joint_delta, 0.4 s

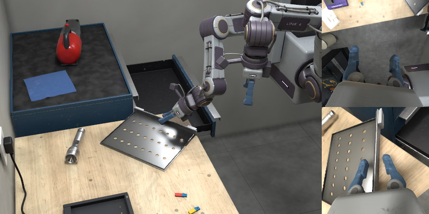R joints 109 -18 40 90 67 20 -122, 472 -76 260, 70 -30 -64, -54 -81 -21, 33. L joints 169 12 12 82 81 -77 84, 344 303 600, 3 -1 -100, -42 -91 0, 72. Torso joints 514. Base. Camera 843 1209 1275, -22 -78 -58, -96 27 0

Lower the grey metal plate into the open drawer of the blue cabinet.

R467504508474514520486467 L499499497498499499497500 B500500500
